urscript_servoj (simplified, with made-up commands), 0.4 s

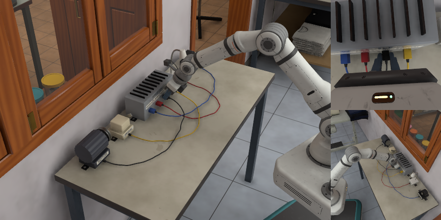R joints -25 41 86 -3 23 4, 712 303 811, 46 20 -87, 39 -92 0, 20. Torso joints 351. Camera -548 1255 1925, 64 -48 -60, -60 -80 -1
servoj([-0.4407, 0.7139, 1.5081, -0.0477, 0.3982, 0.0759])
rq_move(208)
set_torso([0.351])

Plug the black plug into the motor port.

servoj([-0.4412, 0.7006, 1.5188, -0.0477, 0.4009, 0.0762])
rq_move(100)
